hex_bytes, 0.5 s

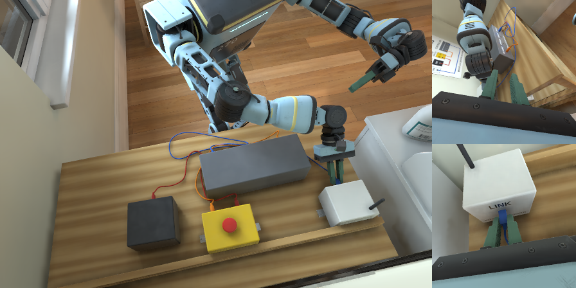R 339 819 339, 13 67 -73, -98 -1 -18, 14. L 415 685 608, -81 40 -42, 20 87 44, 25. Base. Camera 869, -5 86 51, 100 6 0

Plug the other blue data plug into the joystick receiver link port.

800800800800800800C64800800800800800800C63800800800
